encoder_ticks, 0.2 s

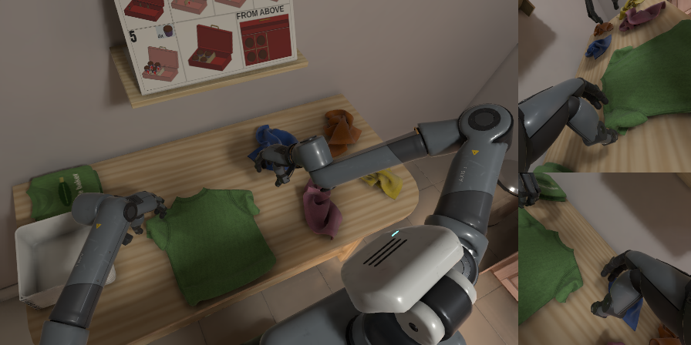R joints 106 77 -123 131 45 -40 85, 535 -140 930, -1 1 -100, 97 25 -1, 55, tips 17 11 124, 27 82 124, 6 83 124, -16 83 121. L joints 30 62 -32 106 87 -62 -32, 565 220 861, 1 0 -100, -43 90 0, 54, tips 16 -11 124, 27 -82 125, 6 -82 125, -16 -83 121. Torso joints 617. Base. Camera 63 228 1757, 48 -33 -81, -45 -89 10
3257,2927,650,3542,2556,1594,3012,55,17,11,124,27,82,124,6,83,124,-16,83,121,2388,2757,1688,3249,3037,1339,1688,54,16,-11,124,27,-82,125,6,-82,125,-16,-83,121,617,0,0,2048

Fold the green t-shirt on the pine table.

3257,2927,650,3542,2556,1594,3012,55,17,11,124,27,83,124,6,83,124,-16,83,121,2399,2740,1679,3223,3051,1327,1641,55,16,-11,124,27,-83,125,6,-82,125,-16,-83,121,617,0,0,2048
